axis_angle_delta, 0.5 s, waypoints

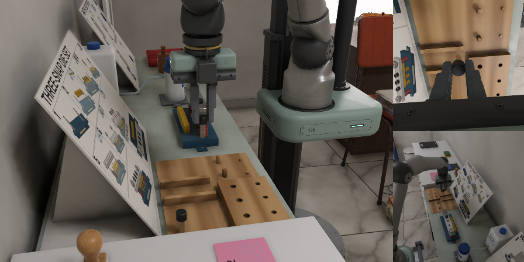R 415 -384 116, 1 0 -100, 0 100 0, 17. Camera 1103 -512 421, -89 15 -43, 17 98 -1

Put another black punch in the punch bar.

position: -18.4 2.2 1.2; rotation: 0.54 0.83 -0.14 0.3; gripper: 0.0
